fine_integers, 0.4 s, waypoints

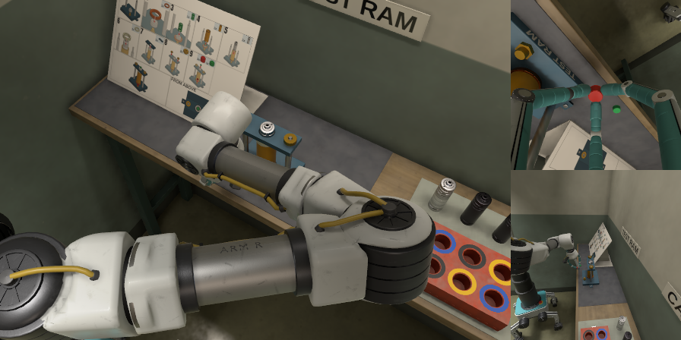R 468 -237 67, 24 16 -96, -14 98 13, 15, tips 0 -14 199, 12 7 199, -12 7 199. Base. Camera -74 -487 938, 54 17 -82, 29 -96 0
46843,-23656,6707,-1841,28725,2175,1508,0,-1398,19901,1175,685,19908,-1227,723,19922,0,0,0

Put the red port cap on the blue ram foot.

45505,-31207,7467,-6325,28865,1973,86,0,-713,19713,296,105,19592,-325,140,19526,-13,-34,1
